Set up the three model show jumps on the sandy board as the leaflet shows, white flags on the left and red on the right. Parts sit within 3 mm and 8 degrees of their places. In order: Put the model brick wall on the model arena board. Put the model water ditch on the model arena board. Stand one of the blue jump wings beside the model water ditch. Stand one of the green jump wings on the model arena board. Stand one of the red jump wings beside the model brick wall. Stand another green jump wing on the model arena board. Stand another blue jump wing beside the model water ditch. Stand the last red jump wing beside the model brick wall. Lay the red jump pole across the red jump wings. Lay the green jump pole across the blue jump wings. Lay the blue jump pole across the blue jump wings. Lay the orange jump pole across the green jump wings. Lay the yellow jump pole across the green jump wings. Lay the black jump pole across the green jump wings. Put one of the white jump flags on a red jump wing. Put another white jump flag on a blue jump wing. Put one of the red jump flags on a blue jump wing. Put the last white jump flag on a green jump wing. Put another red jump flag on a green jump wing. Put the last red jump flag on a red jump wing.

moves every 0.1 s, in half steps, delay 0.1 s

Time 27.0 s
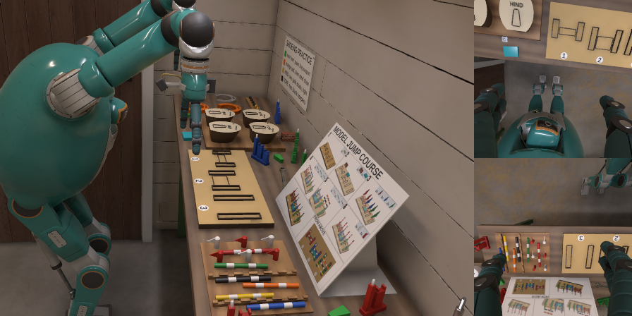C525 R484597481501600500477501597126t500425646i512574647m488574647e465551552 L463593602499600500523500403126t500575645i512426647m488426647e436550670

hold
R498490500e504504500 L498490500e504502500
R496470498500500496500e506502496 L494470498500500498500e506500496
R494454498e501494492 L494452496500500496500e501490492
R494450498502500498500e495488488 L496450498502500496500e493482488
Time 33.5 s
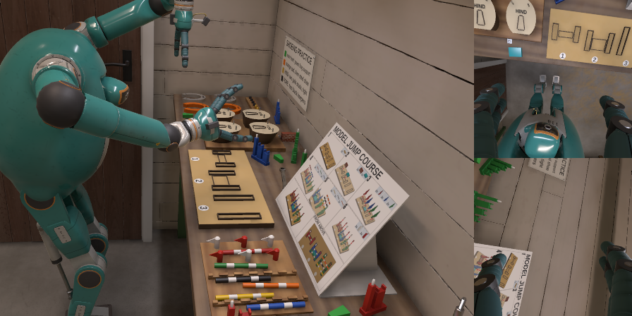C525 R513603540580488559471406520126t500425646i512574647m488574647e419578457 L463582602500600500523500403126t500575645i512426647m488426647e435548666

R482540549466474525500e506482504
R475540542466474525500e506480506
R470536534466474523500
R470542522464478523500
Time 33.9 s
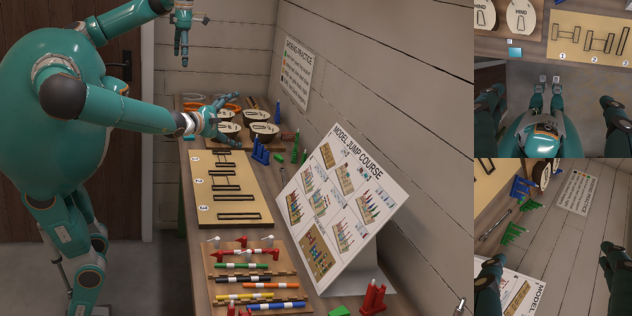C525 R508612551566519572482410540126t500425646i512574647m488574647e420574458 L463581602500600500523500403126t500575645i512426647m488426647e435548666

R469536514465480521500
R467532508465480521500
R464532501465480521500
R463528493465482519500
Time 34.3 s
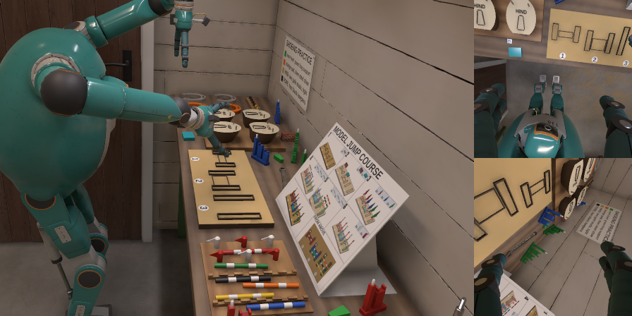C525 R500621553550548573488421560126t500425646i512574647m488574647e421572459 L463582602500600500523500403126t500575645i512426647m488426647e435548666

R465524485467484518500
R464520479467486518500
R466516474467486516500
R468514472469488514500e502490504
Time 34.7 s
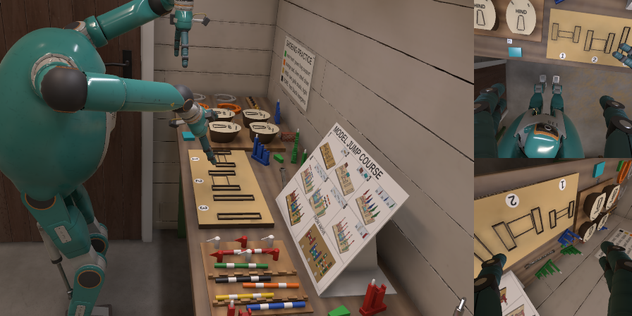C525 R492627549534571562489437577126t500425646i512574647m488574647e421570460 L463582602500600500523500403126t500575645i512426647m488426647e435548666

R470510470471488514500e502488504
R470506468471488514500e502488504
R471500466471490512500e502492504
R473500466473492512500
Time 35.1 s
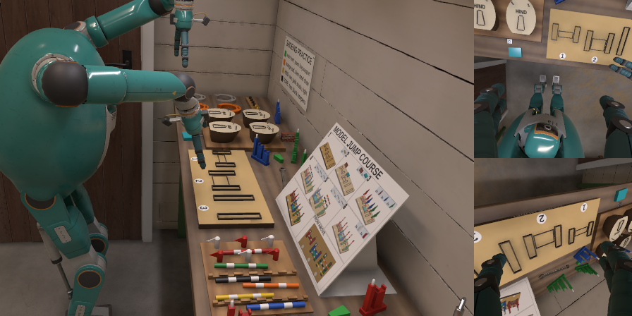C525 R485629542521586547487455588126t500425646i512574647m488574647e422568460 L463582602500600500523500403126t500575645i512426647m488426647e435548666

R476496468475492512500
R480490469477492510500
R480492469477492508500
R482490469478492508500
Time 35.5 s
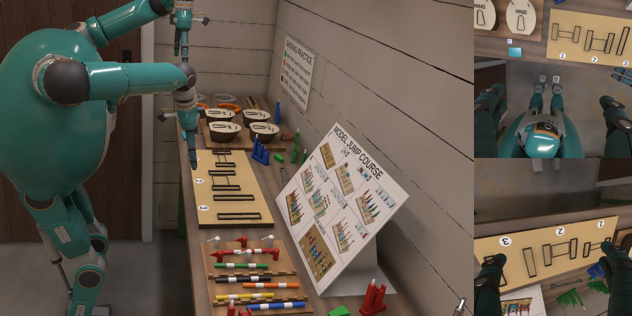C525 R479628534511594531484471594126t500425646i512574647m488574647e422567461 L463581602500600500523500403126t500575645i512426647m488426647e435548666

R484488471478494508500
R486488473480496507500
R486488475482496505500
R488488479484496505500
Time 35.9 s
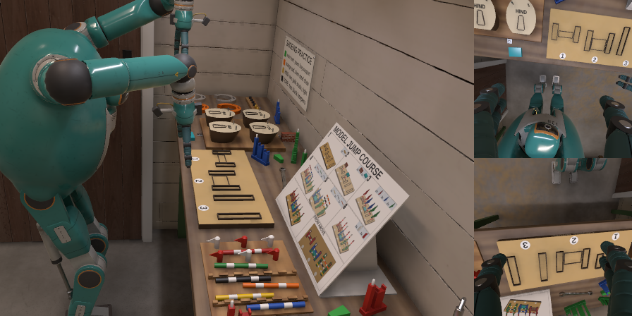C525 R476625527506599516481485597126t500425646i512574647m488574647e423567461 L463582602500600500523500403126t500575645i512426647m488426647e435548666

R489488481486496505500
R491488483488496505500e502490504
R493490482488496505500e504492504
R495490486490498503500
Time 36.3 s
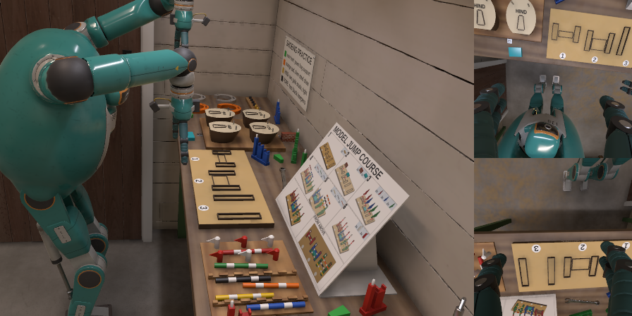C525 R473623523502600506479494598126t500425646i512574647m488574647e424566462 L463581602500600500523500403126t500575645i512426647m488426647e435548666

R493494488492498503500
R495492490494498500500
R498496494496500500500
R498498496
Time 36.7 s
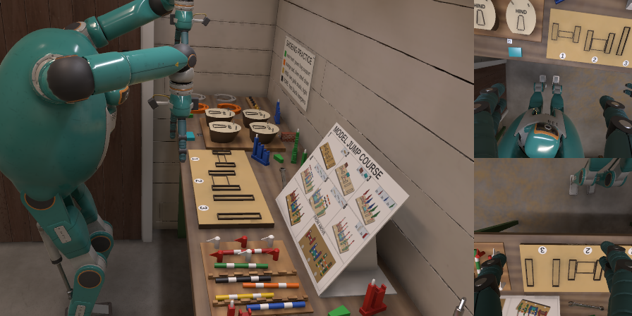C525 R472621520501600501477499597126t500425646i512574647m488574647e424565462 L463582602500600500523500403126t500575645i512426647m488426647e435548666

hold
hold
hold
B502498500
B505493499
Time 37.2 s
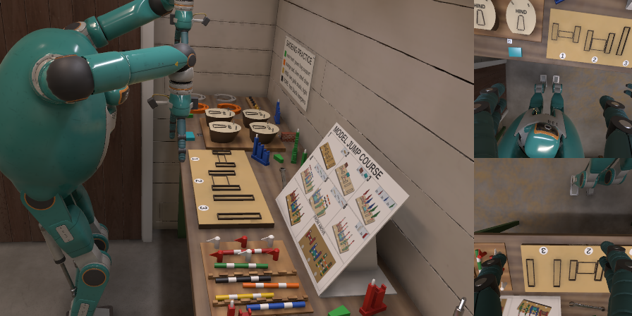C525 R472621520500600500478500597126t500425646i512574647m488574647e424565462 L463582602500600500523500403126t500575645i512426647m488426647e435548666

B510487497
B515481495
R506502498500500502500 B519476495
B522472494
